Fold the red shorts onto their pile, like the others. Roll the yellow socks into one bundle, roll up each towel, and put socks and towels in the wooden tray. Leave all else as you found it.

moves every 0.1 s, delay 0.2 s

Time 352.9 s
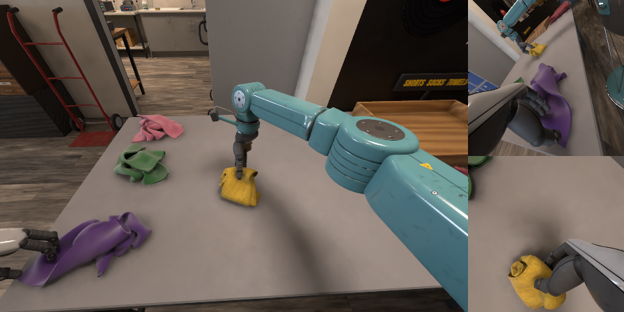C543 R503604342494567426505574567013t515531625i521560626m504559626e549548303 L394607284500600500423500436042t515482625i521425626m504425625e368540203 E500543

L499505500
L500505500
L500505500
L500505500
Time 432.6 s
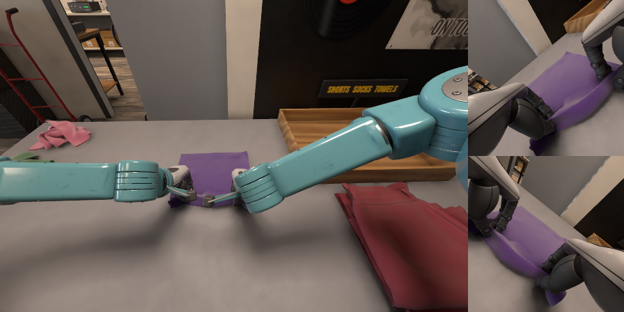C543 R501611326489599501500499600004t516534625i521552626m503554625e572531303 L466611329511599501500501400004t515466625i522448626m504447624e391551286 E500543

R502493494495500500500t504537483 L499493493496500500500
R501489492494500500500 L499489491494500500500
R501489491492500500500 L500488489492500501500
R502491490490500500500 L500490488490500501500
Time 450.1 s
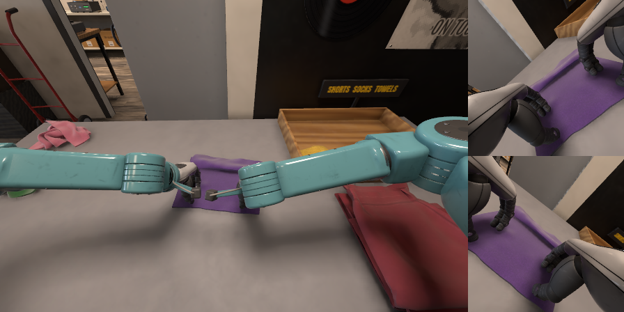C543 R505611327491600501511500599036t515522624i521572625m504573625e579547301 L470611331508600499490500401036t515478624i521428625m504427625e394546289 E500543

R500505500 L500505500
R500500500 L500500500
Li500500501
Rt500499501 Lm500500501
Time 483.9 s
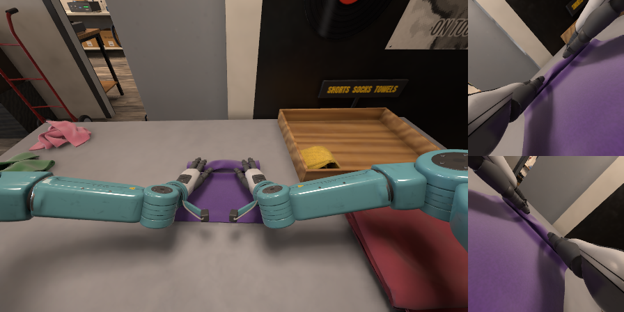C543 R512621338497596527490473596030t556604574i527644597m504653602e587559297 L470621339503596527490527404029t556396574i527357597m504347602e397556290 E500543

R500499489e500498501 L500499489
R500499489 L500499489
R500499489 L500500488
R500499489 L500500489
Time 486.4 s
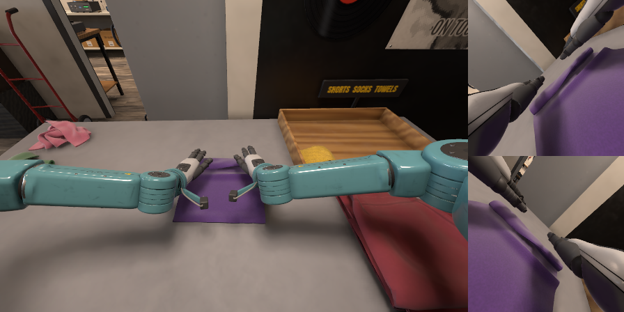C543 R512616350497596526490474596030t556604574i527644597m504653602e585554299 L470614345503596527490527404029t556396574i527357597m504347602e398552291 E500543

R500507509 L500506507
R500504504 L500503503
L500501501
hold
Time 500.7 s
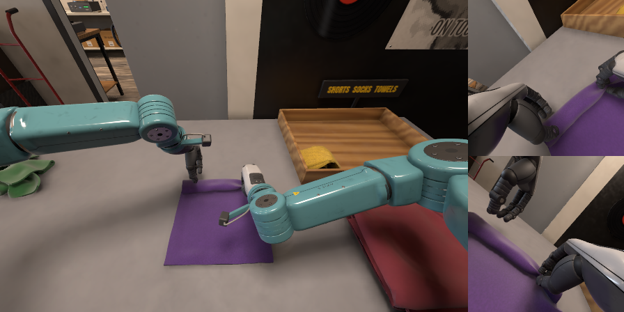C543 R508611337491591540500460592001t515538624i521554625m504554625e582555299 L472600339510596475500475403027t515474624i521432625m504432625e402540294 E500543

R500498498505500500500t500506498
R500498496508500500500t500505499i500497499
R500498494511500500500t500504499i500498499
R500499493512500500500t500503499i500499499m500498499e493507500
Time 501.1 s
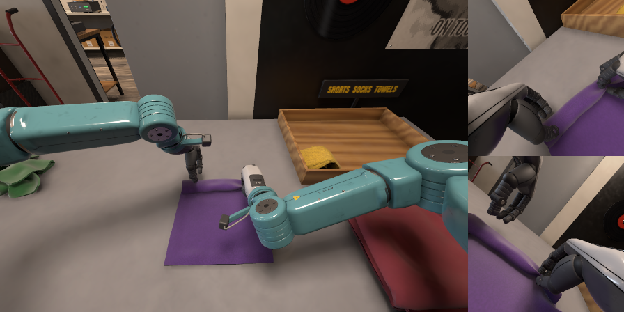C543 R508610337491589545500455589002t515537624i521554625m504554625e582556299 L472600339510596475500475403027t515474624i521432625m504432625e402540294 E500543

R499499491512500500500t500502500m500498500e491507500
R499500490511500500500t500501500i500499500e492509500
R500501491509500500500e493509500
R500501493506500500500
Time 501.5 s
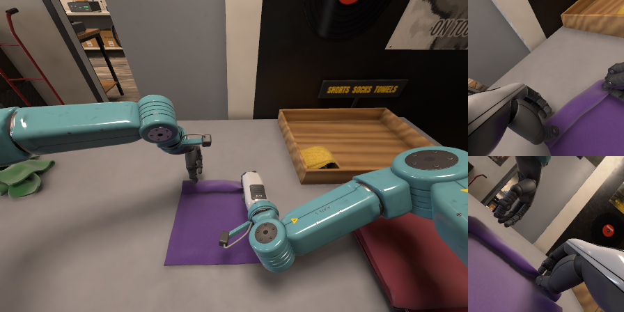C543 R508609333491578561500438579002t515537624i521555625m504553626e579561299 L472600339510596475500475403027t515474624i521432625m504432625e402540294 E500543

R500500494504500500500
hold
hold
hold
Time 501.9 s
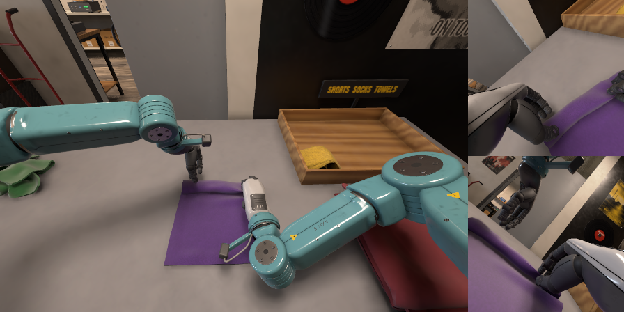C543 R508609331490574567500433574002t515537624i521555626m504553626e577562299 L472600339510596475500475403027t515474624i521432625m504432625e402540294 E500543

R500499500t500501500i500499500m500500499
R500497499t500497500i500503500m500504500
Rt500494500i500508500m500509500
Rt500493500i500509500m500510500
hold
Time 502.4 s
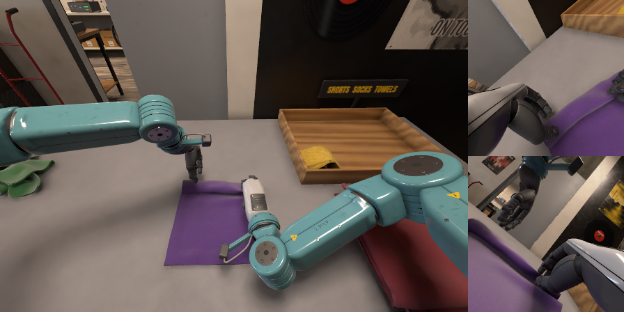C543 R508608331490574566499433574005t515536624i521556626m504555625e577562299 L472600339510596475500475403027t515474624i521432625m504432625e402540294 E500543

hold
hold
hold
hold
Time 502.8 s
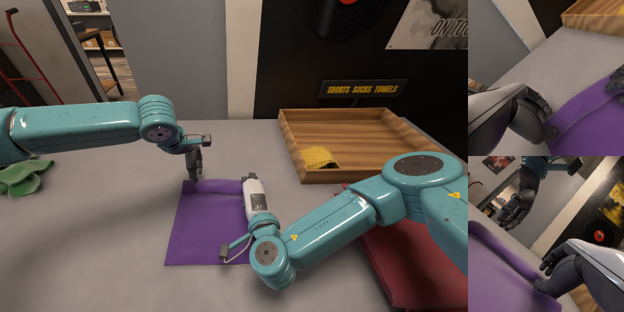C543 R508608331490574566499433574020t515530624i521564626m504564625e577562299 L472600339510596475500475403027t515474624i521432625m504432625e402540294 E500543

R500499495
R501498489
R500496487499500500500
R500495489498500500500
R500493491496501500500
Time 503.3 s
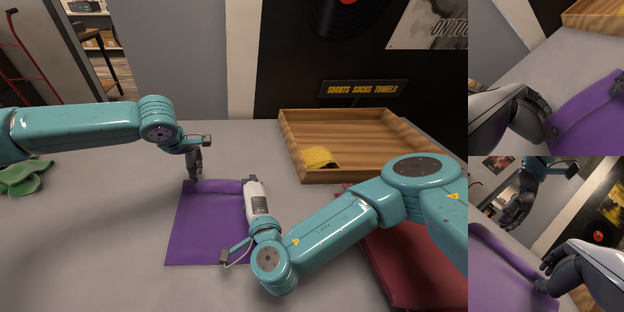C543 R508607327490574566500434575020t515530624i521564626m504564625e577563299 L472600339510596475500475403027t515474624i521432625m504432625e402540294 E500543

R500492492494501500500e501493502
R500494495
hold
hold
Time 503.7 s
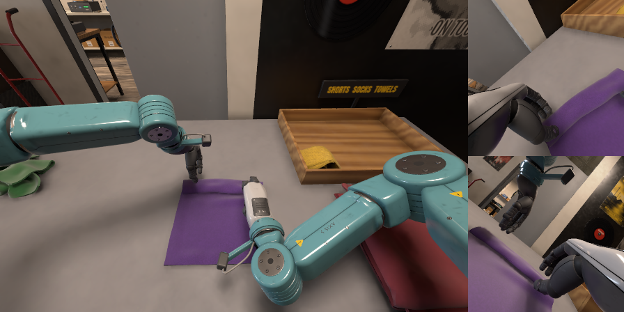C543 R508605324491578562500438579020t515530624i521564626m504564625e577562299 L472600339510596475500475403027t515474624i521432625m504432625e402540294 E500543

hold
R500498501496500500500t500499500m500501500 Lm500501500
R500495503492500500500 L500501501501500500500t500494499i500504499m500503499
R501491506488500500500 L501502501t500498500i500502500m500503500
R500490507485500500500 L500503501501500501500t500496500i500502500m500502500
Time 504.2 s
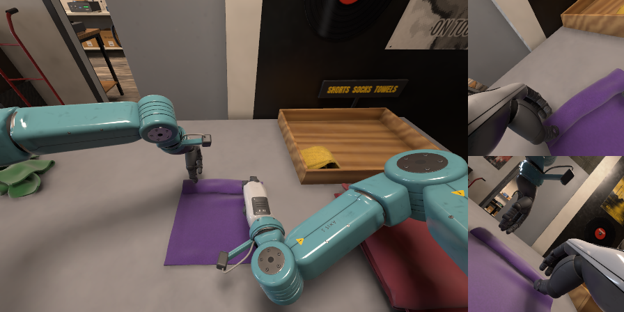C543 R508604324491580560500440580020t515529624i521564626m504564625e578561299 L472600339510596475500475403027t515474624i521432625m504432625e402540294 E500543

R500491508484500500500e511483500 L500503502t501490498i500506499m500504499
R500493509484500500500e510483500 L500503502501500500500t500501500i500499500m500501500
R500496510484500500500e510485500 L500503502t500503500i500500501m500499500
R500498511483499500500 L500503501501500500500t499505501i500498501
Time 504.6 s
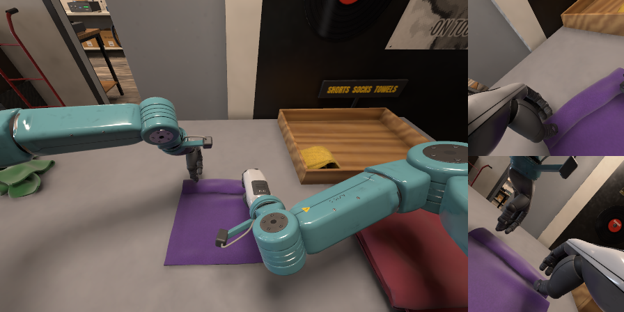C543 R508601326491592539500461592021t515529624i521565626m504565625e584553299 L472601340509597477500477403014t516466623i521437624m504437625e402541294 E500543

R501499513483500500500 L500503502
R500500513484500501500 L501502502501500500500
R500502514484500500500 L501503501501500500500
R500504516484500500500 L500503501
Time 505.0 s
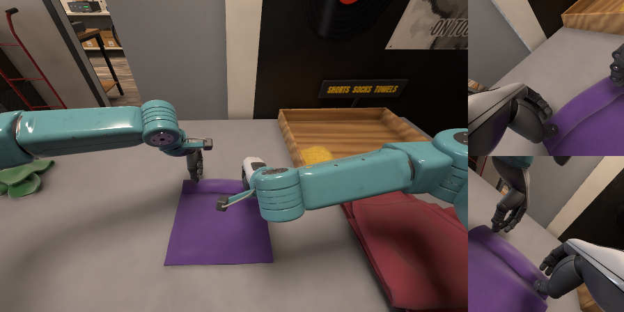C543 R508600330491598515500485599021t515529624i521565626m504565625e586549299 L472602341509597478500478402021t515471624i521435625m504435625e402541295 E500543

R499506517484500500500 L500503501
R499507517484500500500 L500502502501500500500
R500506514487500501500 L501502502
R500505510491500501500
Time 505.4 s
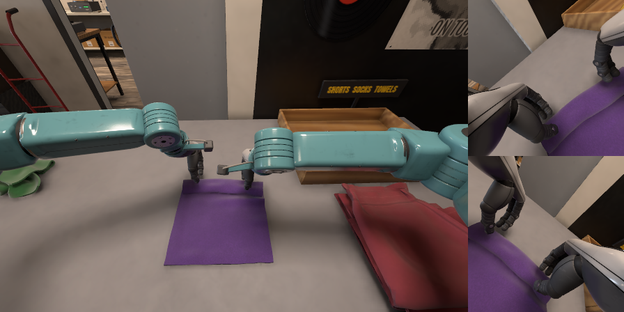C543 R508603336491599491500510600021t515529624i521565626m504565625e584549300 L473604341509597479500479402021t515471624i521435625m504435625e402542295 E500543

R500503505 L500501500
R500501502499500500500
hold
hold
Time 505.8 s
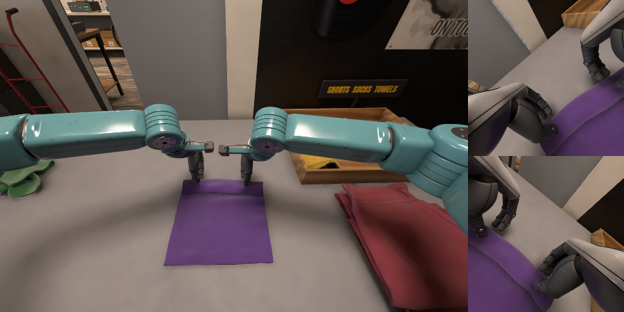C543 R508604339490597479500521598021t515529624i521565626m504565625e582549300 L473604342509597480500480402021t515471624i521435625m504435625e403542295 E500543

R500502501 L500501501
R500503502e499498501 L500502501
R500504503 L501504502
R500505504 L501505503
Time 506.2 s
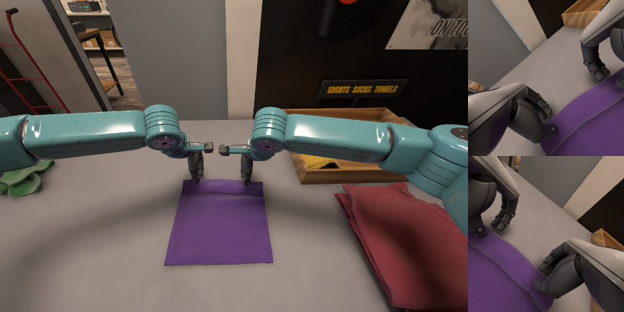C543 R508605340491597479500521598021t515529624i521565626m504565625e582549300 L473605342509597480500480402021t515471624i521435625m504435625e403542295 E500543

R500507504 L500506502
R500507503 L499507502
R500507502 L499508501
R500507501 L500507501
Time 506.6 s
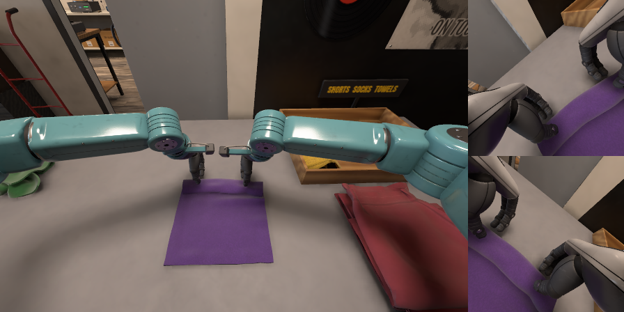C543 R508607341491597479500521598021t515529624i521565626m504565625e581550301 L473607343509597480500479402021t515471624i521435625m504435625e403544295 E500543

R500508500 L501507500
R500508500 L500507500
R500506499 L500506499
R500504499 L500505499
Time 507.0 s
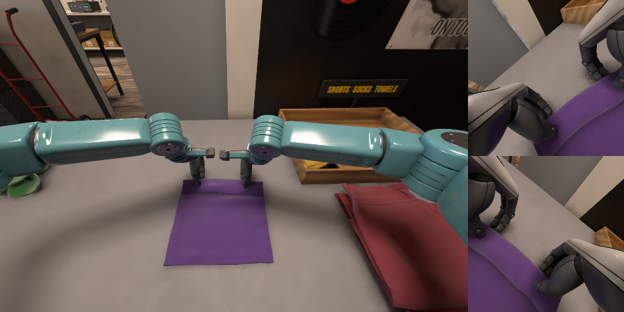C543 R508610342491597479500521598021t515529624i521565626m504565625e581551300 L473610343509597480500479402021t515471624i521435625m504435625e404545295 E500543

hold
hold
R500501500
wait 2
Rt499500500 Lt500501501
R500501500498500500500t500505500i500494500m500495500 L500500500497500500500t500495500i500505500m500505500
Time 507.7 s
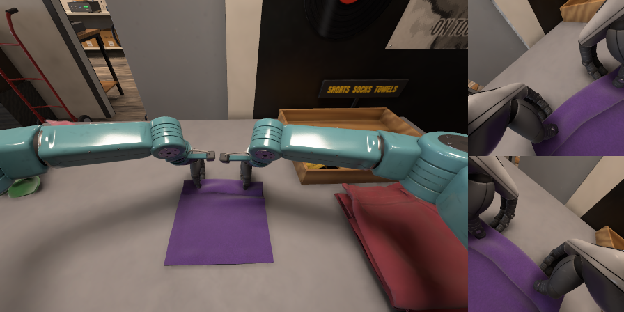C543 R508612341490597479500521598021t515529624i521565626m504565625e581552300 L473611343509597480500479402021t515471624i521435625m504435625e404546295 E500543

R500501500494500500500 L500501500494500500500t500495500
R500501499492500500500t500505500i500494500m500495500 L500501500492500500500t500495500i500506500m500505500
R500501499491500500500t500505500i500493500m500494500 L500501499491500500500t500495500i500506500m500505500
R500501499491500500500t500505500i500493500m500494500 L500500499490500500500t500495500i500506500m500505500
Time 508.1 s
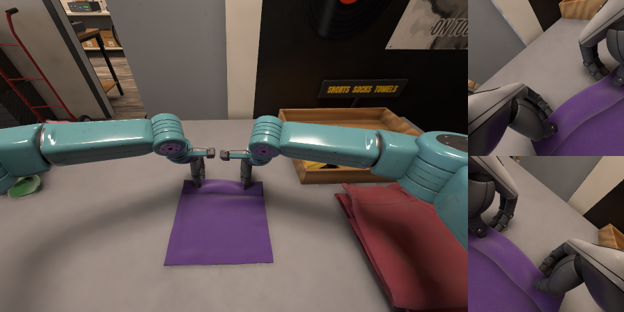C543 R508612341491596472500528596013t515532625i521559626m504560626e580552301 L473611343509596472500472404013t515467625i521440626m504440625e405546296 E500543

R500501500491500500500t500506499i500492499m500494499 L500501499490500500500t500495500i500506500m500505500
R500501500491500500500t500508499i500491498m500493499 L500501499491500500500t500494500i500507500m500505500e508498503
R500500499491500500500t499503499m501493499 L500501499491500500500t500493500i500507499m500505500
R500500499493500500500i499495498 L500500500493500500500t500492499i500508498m500506499
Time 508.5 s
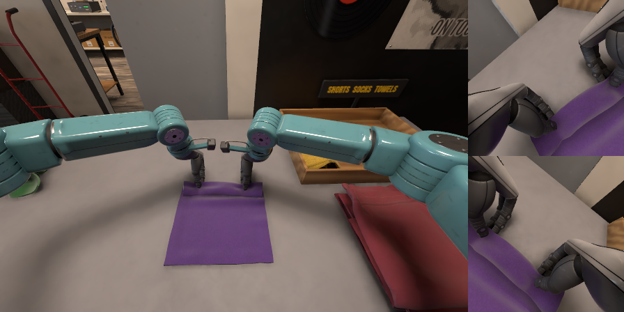C543 R508612340491591461500539592006t516534625i522554626m504556626e578553301 L473612342509591460500460408005t515464625i521445626m504444626e407546297 E500543

Ri499498499m500493499 Lm500506499
Rt500513497i499494498m500497498 Lt500495498i499504499m500506499
Rt502525492i498486495m500494496 Lt501482494i498511496m500505498
Rt503535485i497478490m501491494 Lt503469488i497519492m501508495
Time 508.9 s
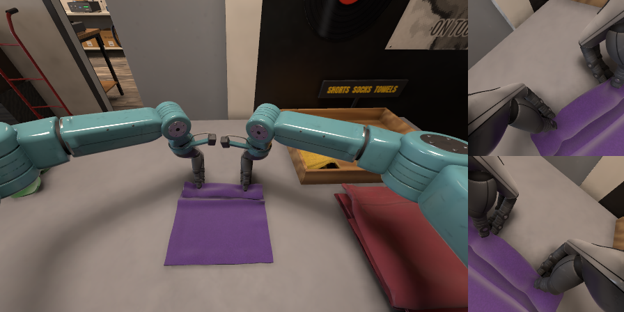C543 R508612340491588453500547588004t515532626i522552626m504550626e575553302 L473612341509588453500453412001t515464626i522448626m504449626e410547298 E500543

R500500500t504537483i497476488m501489493 L500500500t504460481i497524488m501510493
hold
Rm502488494 Li496524488m501510494
hold
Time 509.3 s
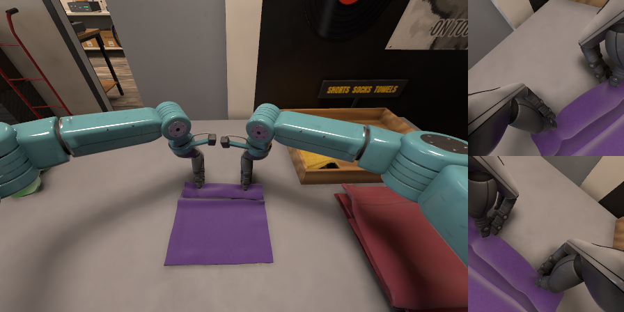C543 R508612340491588454500547588001t515535625i521551626m502552625e575553302 L473612341509588453500453412000t516462626i522449626m503451624e410547298 E500543

R500499500501500500500 L500499500501500500500
R500496500503500500500m500487493 L500496500504500500500
R500492500507500500500 L499493500507500500500
R500488501511500500500 L499489500511500500500
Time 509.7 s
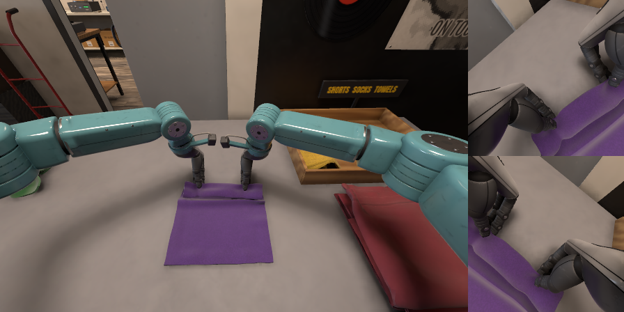C543 R508611340491589455500545589001t516535625i521551626m505552626e576553302 L473611341509589456500455411000t516462626i522449626m502452624e409546298 E500543

R500487502514500500500e510489499 L500488500514500499500
R500488503515500500500 L500489501515500500500
R500489503515500500500i497476488 L499490502515500500500
R500490504514500500500 L500490504515500500500
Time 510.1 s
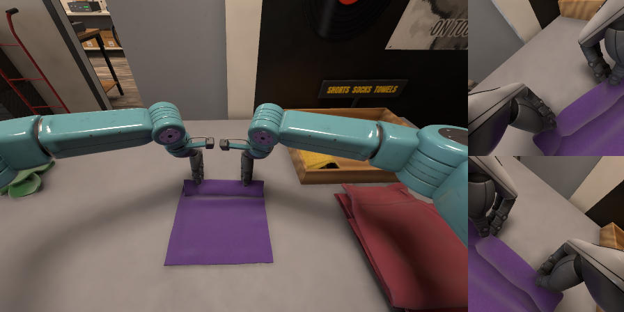C543 R508607341491595471500529596001t515535625i521551626m502552626e579550301 L473607342510595471500471404000t516462626i522449626m502452624e405544296 E500543

R500491505514500500500 L500491505515500500500e494495497
R500493506515500500500 L500492505514500500500
R500495505515500500500 L500494505514500500500
R500496505515500500500 L500497505515500500500
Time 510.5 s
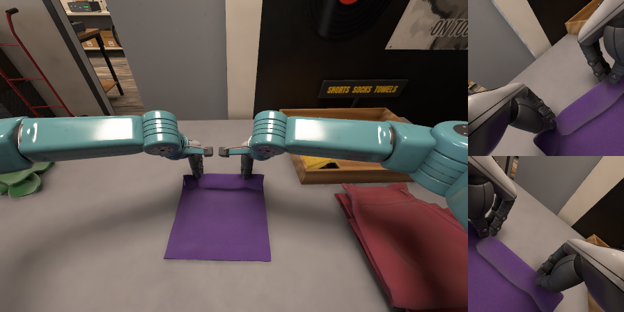C543 R508603344491599495500505600001t515535625i522551626m502552626e583548300 L473602345510599495500495400000t516462626i522449626m502452624e401542294 E500543

R500499505515500500500t504536483e502502499 L500499504515500500500
R500501505515500500500e501503499 L500500504515500500500
R500500505515500500500 L499501504515500500500
R500501504515501500500 L500502504515500500500
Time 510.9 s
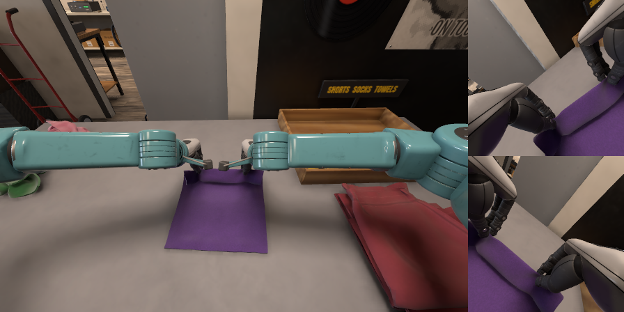C543 R508602347490598515500485599001t515536625i522551626m502552626e584549300 L473601348510598515500515401000t516462626i522449626m502452624e399544293 E500543

R500502504515501500500 L500502504515500500500
R500502504515500500500 L500502504515500500500
R500502504514500500500 L500502504514500500500e501511499
R500502504511500500500 L500502503512500500500e502508500
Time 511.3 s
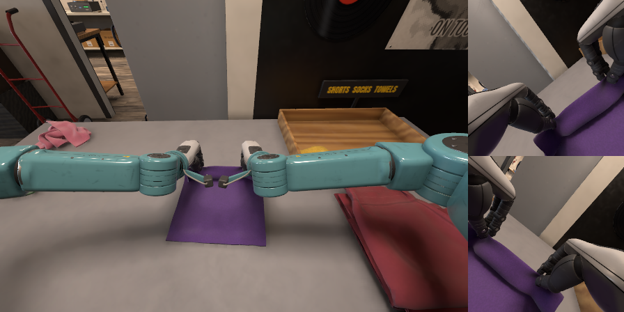C543 R508602350491592539500461592001t515536625i522551626m502552627e584554299 L472602350510592539500539408000t516461626i522449626m502452624e398551291 E500543

R500501503508500500500 L500501502508500500500
R500501501
hold
hold
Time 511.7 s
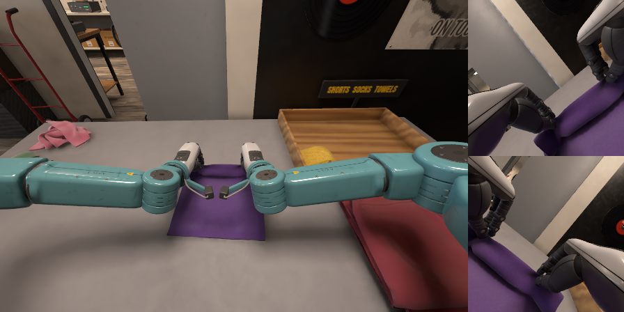C543 R508602352490586550500450587001t515536625i522552626m502552627e584556299 L473602352510586550500550413000t516461626i522449626m502452624e399553291 E500543

R500500497502500500500 L500501497502500500500
R500500493504500500500e499501500 L500501493505500500500
R500501489507500500500e499503500 L500501490507500500500
R500501487508500499500 L500501487508500500500
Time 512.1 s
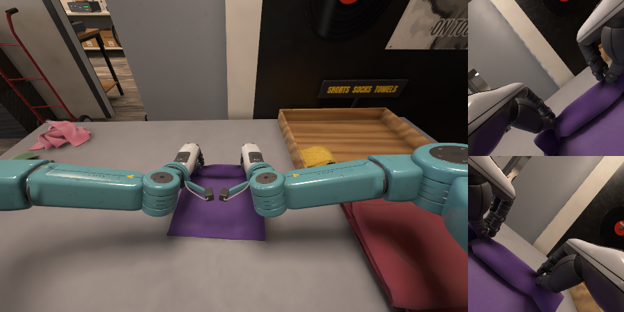C543 R508602350490585552500448585001t515536625i522552626m502552627e583557299 L473602350510585553500553415000t516461626i522449626m502452624e398554291 E500543

R500502486508500499500 L500501486508500500500
R500502486508500500500 L500502486507500500500
R500504487507500500500 L500504487507500500500
R500506488505500500500 L500506488506499500500
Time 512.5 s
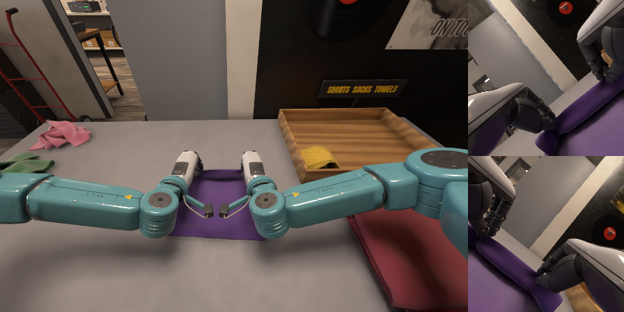C543 R508602345491579561500439579001t515536625i522552626m502552626e583559298 L473602346510579561500561421000t516461626i522449626m502452624e398557290 E500543

R500508488504500500500 L500507489505500500500
R500508489504500500500 L500508490504500500500e503507499
R500509490504500500500 L500509490504500500500
R500509491504500500500 L500509491503500500500
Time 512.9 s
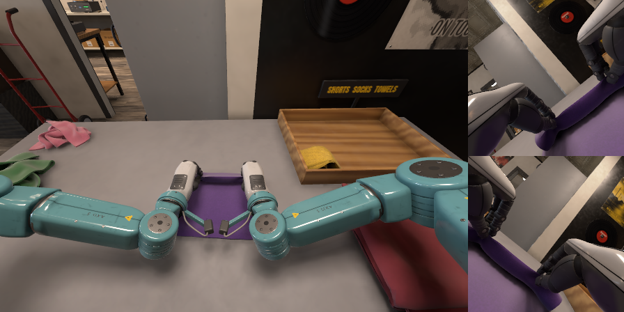C543 R508605340490574567500433574001t515536625i522552626m502552626e582563297 L473605341510573567500567426000t516461626i522449626m502452624e398562289 E500543

R500508492e495506500 L500508493502500500500
R500506495501500500500 L500506496
R500503498 L500503498
hold
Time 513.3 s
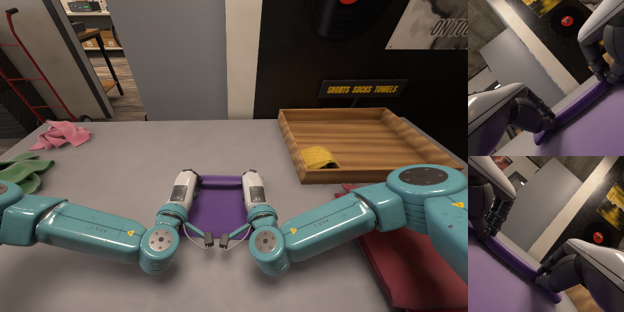C543 R508608337490571570500430571000t515536625i522552626m502552626e580567297 L473608337510571570500570429000t516461626i522449626m502452624e399566288 E500543

hold
hold
R500498499t503532486i497478490m503489494 L500499500t503467484i497521490m503506496
R500497499t501517493i499494497m502498496 L500497499t501483493i499505498m502498499
R500497500t500499498i499507499m501509499 Lt500502498i499493500m501488501
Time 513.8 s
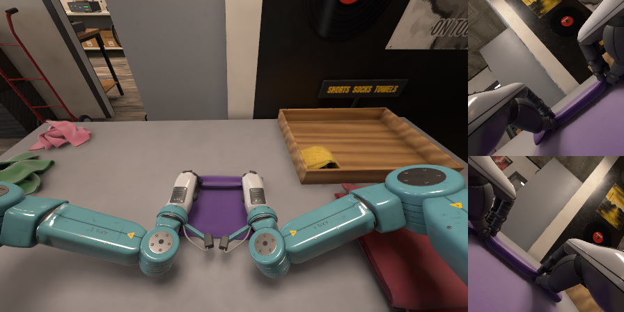C543 R508608336490571570500430571000t515537625i522552626m502552626e580567297 L473608337510571570500570429000t516461626i522449626m502452624e399566288 E500543

Rt499493499i499511499m500512499 Lt499510499i499488499m500487500
Rt499490500i499512499m500510500 Lt499512500i499487499m500486501
Ri500509499 Lt500509500i500491499m500492501
Rt500497501i500503500m500501500 Lt500503500i500497500m500498501
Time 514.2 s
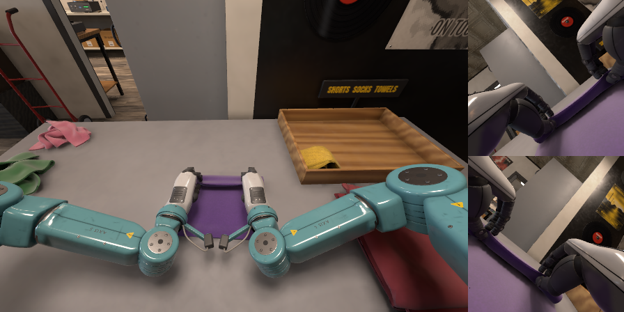C543 R508607336490571570500430571016t515532624i521562625m504563625e580567297 L473608337510571570500570429015t515468624i521438625m504438625e399566288 E500543

Ri500499500 Li500501500m500501500
Rt500501500 L500499500
R500500499
R500499495 L500499495
R501498490 L500498490
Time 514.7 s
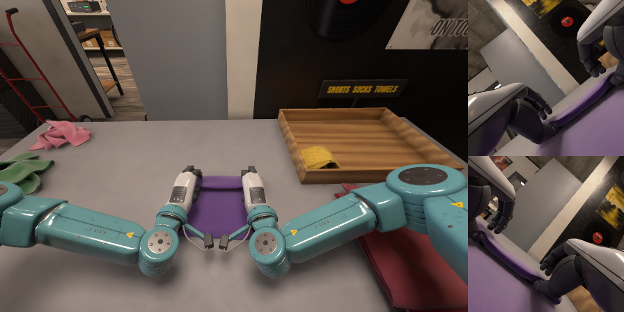C543 R508607336490571570500430571021t515529624i521565625m504565625e580567297 L473607337510571570500570429021t515471624i521435625m504435625e399566288 E500543

R501497487499500500500 L500497487499500500500
R500495488496500500500 L500495488497500501500e499496501
R499493490493500500500 L500493490493500500500e498491502
R499491493491500500500 L500492493490500500500
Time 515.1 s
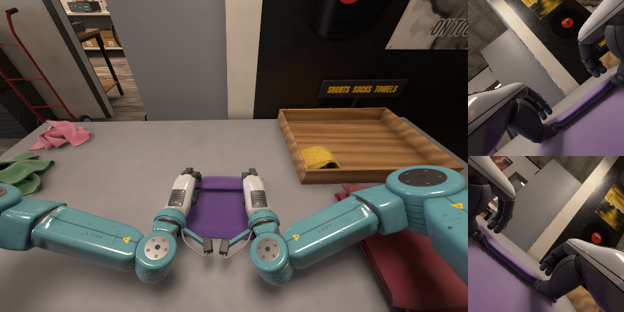C543 R508606333490571570500430571021t515529624i521564625m504565625e581568297 L473607333510571570500570429021t515471624i521435625m504436625e398567287 E500543

R500494496493500500500 L500494496493500500500
L500498498497500500500
R500500500
L500500501
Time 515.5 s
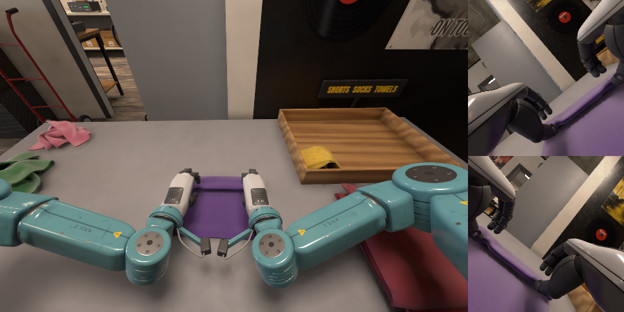C543 R508604329490578562500438579021t515529624i521564625m504565625e582566297 L473604330510578562500562422021t515471624i521435625m504436625e397563288 E500543

Rt500498500i500502500m500502500 L500499501t500502500i500498500m500498500
R500498502497500500500e500493502 L500497502497500500500
R500495503493500500500 L500495503493500500500t500501500
R501491505489501500500 L500492504489500501500
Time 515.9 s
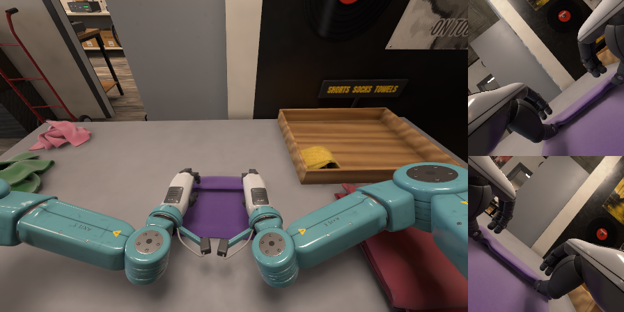C543 R508604329490578561500438579021t515529624i521565625m504565625e582566297 L473604330510578561500561421021t515471624i521435625m504435625e397563288 E500543

R501489507485500500500 L500490506486500501500
R500490508483500500500 L500491508484500500500
R500493509484500500500 L500493509483499500500e499479504
R500496510484500500500 L500495510483500500500e500479504
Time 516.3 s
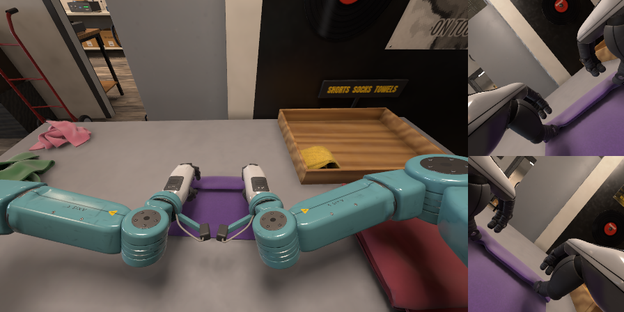C543 R508601331491587548500452588024t515527624i521566625m504566625e584561298 L472601331509587549500549413024t515473624i521433625m504434625e396558288 E500543

R500497511483500500500 L501497511483500500500
R500499512483500500500e501487502 L500499512483500500500
R500501513484500500500 L500501512484500500500
R500502514484500500500 L500502514484500500500
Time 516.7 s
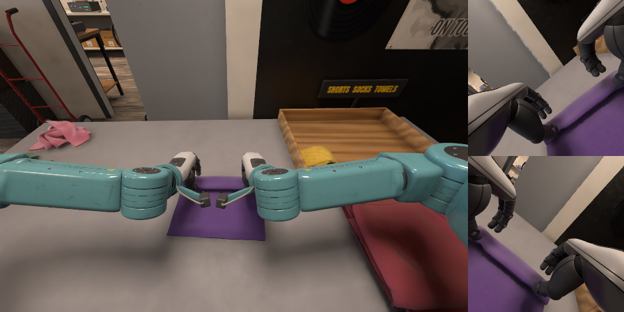C543 R508599334491597522500478598024t515527624i521566625m504567625e586554298 L473599335509597522500522403024t515473624i521433625m504434625e396548290 E500543

R500503515484500500500 L500503515484500500500
R500505516484500500500 L500505516483500500500
R500506516484500500500 L500506517484500500500
R500506514487500501500 L500506515487500500500
